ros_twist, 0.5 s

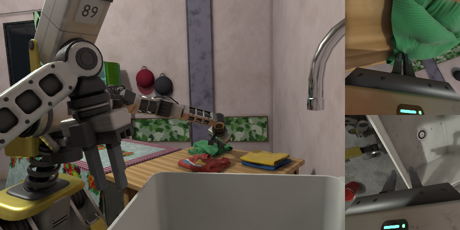R 358 -234 232, 15 9 -98, 99 -4 14, 34. L 299 825 44, -13 66 -74, -84 32 44, 6. Base. Camera 642 -620 400, -39 91 -12, 92 38 -5

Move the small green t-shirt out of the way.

right_twist: {linear: {x: 0.000, y: 0.000, z: 0.000}, angular: {x: 0.00, y: 0.00, z: 0.00}}
right_gripper: {position: 0.034}
left_twist: {linear: {x: -0.008, y: 0.004, z: 0.017}, angular: {x: 0.00, y: -0.06, z: 0.00}}
left_gripper: {position: 0.001}
cmd_vel: {linear: {x: 0.000, y: 0.000}, angular: {z: 0.000}}
